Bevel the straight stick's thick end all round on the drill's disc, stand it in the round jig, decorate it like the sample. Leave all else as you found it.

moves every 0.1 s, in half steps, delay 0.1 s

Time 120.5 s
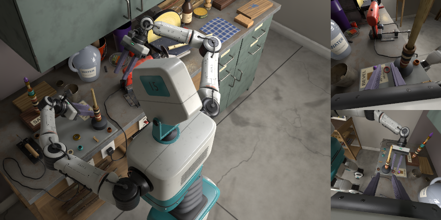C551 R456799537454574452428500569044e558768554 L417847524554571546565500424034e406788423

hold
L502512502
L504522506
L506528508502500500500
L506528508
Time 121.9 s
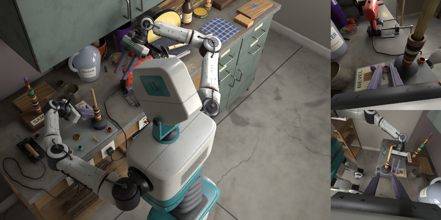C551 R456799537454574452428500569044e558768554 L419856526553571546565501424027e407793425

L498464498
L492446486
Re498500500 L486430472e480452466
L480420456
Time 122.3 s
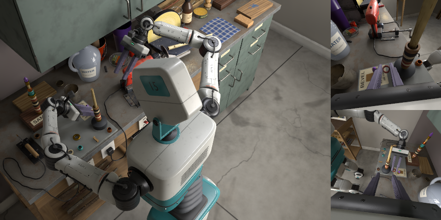C551 R456799537454574452428500569044e558768554 L418848525553571547565501424027e406789423

L477412444
L479406442
L485402448
L494396458
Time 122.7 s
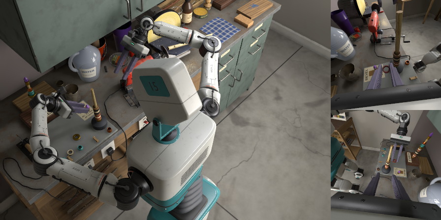C551 R456799537454574452428500569044e557768554 L413827513553571547566501425027e401775408

L504392468e504444472
L514390476e510442482
L520392484e514448490
L530402494e516454500
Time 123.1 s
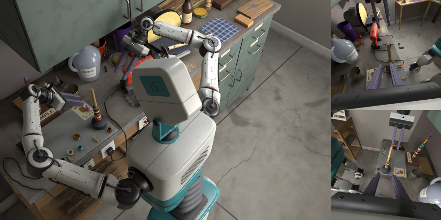C551 R456799537454574452428500569044e557768554 L414806506553571547565501424027e401766404

L538416504
L546448523
L548480537
L542498534
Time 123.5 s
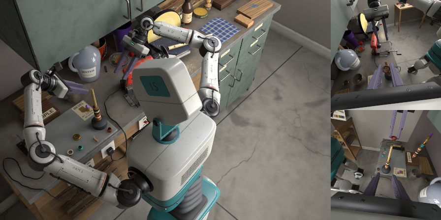C551 R456799537454574452428500569044e557768554 L422788507553571546565501424027e405757405

L530502524
L516502512
hold
hold
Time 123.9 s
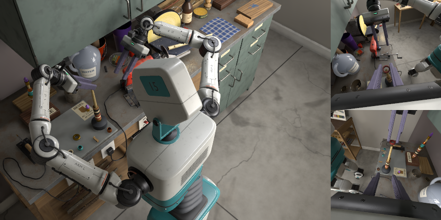C551 R456799537454575452428500569044e557768554 L429788513553571546565501424027e407757410

hold
L498516500
L496534502498498498500
L496550500
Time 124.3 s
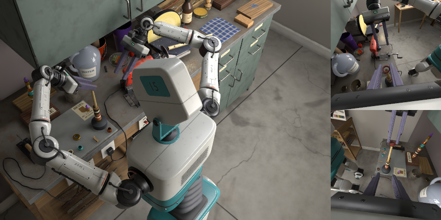C551 R456799537454574452428500569044e557768554 L429791513553571546565500424027e406757410

L498560500500500500500
L500576500e488524492
L500588500
L500586498
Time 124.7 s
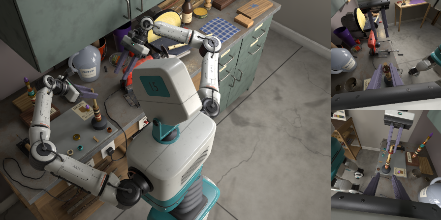C551 R456799537454574452428500569044e557768554 L428808513553571546566500425027e403765408

L502574498
L502554500
L500538500500500500511
L500520500
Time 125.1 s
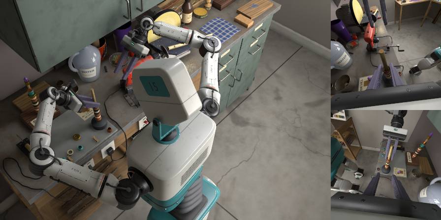C551 R456799537454574452428500569044e557768554 L429820513554571546566500424027e401770407

hold
L500500500
hold
hold
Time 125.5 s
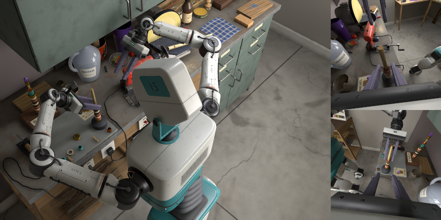C551 R456799537454574452428500569044e557768554 L429822513554571546566500424038e401771407

L496498498
L484496486
L470494474
L454496457500498500500
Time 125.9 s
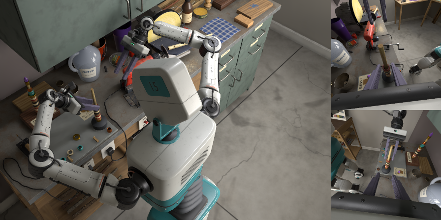C551 R456799537454574452428500569044e557768554 L426821511554571546566500425038e401771406

L447504445500496500500
L449526433500490500500e487506428
L455546427500484500500
L457554424500480500500
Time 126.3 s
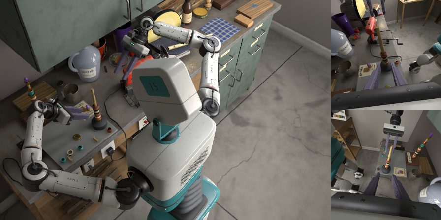C551 R456799537454574452428500569044e557768554 L416824498550571550570500429038e398773394

L459558424498478500500
L459560426498478500500
L459558426500480500500
L463554430500482500500e513518428
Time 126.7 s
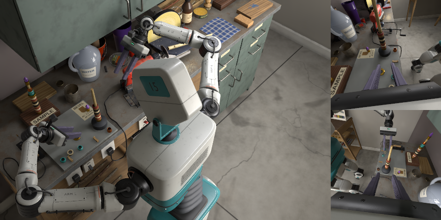C551 R456799537454574452428500569044e557768554 L406837482542571557581500441038e398778374

L467548438498484500500
L476534456498488500500
L484524472498492500500
L490512484500496500500
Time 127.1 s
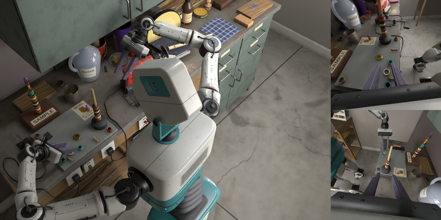C551 R456799537454574452428500569044e557768554 L400846470535571561587500450038e400781360

L496506494
hold
L500500500
hold
hold
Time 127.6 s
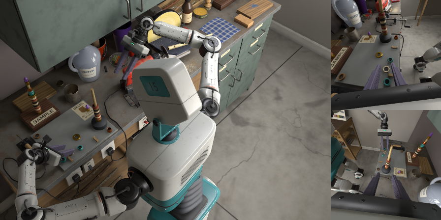C551 R456799537454574452428500569044e557768553 L399847468534571562587500451038e401782358

L502516506
L506534512
L506540514
L504534512500500500463
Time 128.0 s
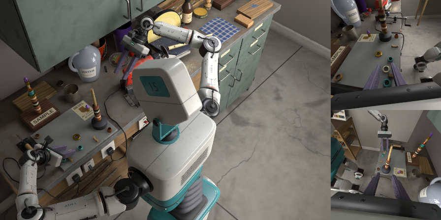C551 R456799537454575452428500569044e557768553 L400852470535571562587500451038e400784359

L504520506
hold
L500500500
hold
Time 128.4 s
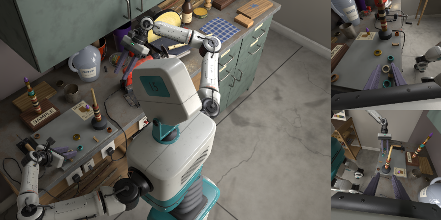C551 R456799537454575452428500569044e557768554 L401856471535571562587500451034e400785362

hold
L500496500
L502482502
L504462504
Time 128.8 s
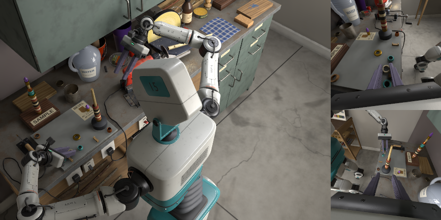C551 R456799537454574452428500569044e557768554 L401855471535571562587500451026e400785362

L510444516
L518432530e498464516
L528418542
L533408550
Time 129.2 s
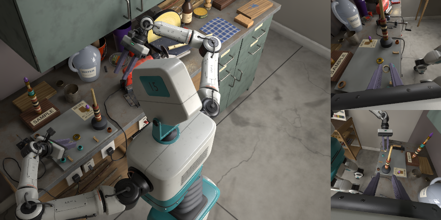C551 R456799537454574452428500569044e557768554 L403842476534571562587500451026e400780363

L535406552
L535404552
L533404554e503450546
L533404554e507446550
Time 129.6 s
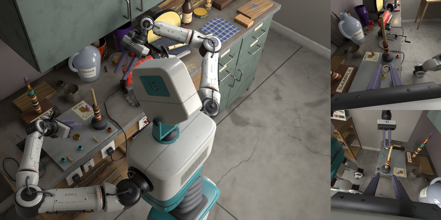C551 R456799537454575452428500569044e557768554 L412818489534571561587500451026e400768373

L535404554e511446552
L535404554
L533406554
L533414554
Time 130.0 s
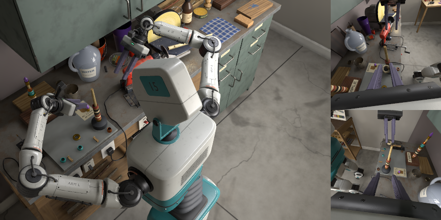C551 R456799537454575452428500569044e557768554 L419797501535571561587500451026e403756385

L535438554
L535462552
L528484544
L520500532
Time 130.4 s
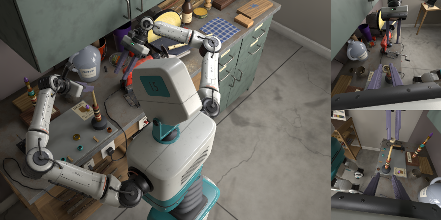C551 R456799537454575452428500569044e557768554 L427788512535571561587500451026e406751396

L510504516
hold
hold
hold
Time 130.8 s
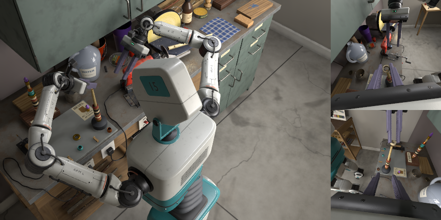C551 R456799537454575452428500569044e557768554 L428788514535571562587500451026e406751398

L500516498
L500534496
L500546496
L500554498e492512496
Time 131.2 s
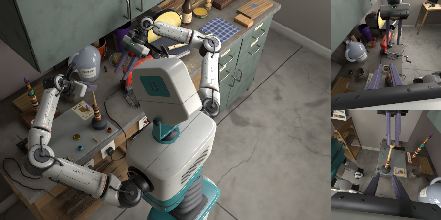C551 R456799537454574452428500569044e557768554 L428794514534571562587500451026e405754397

L500570500498500500500
L500584498
L498584498
L500570498
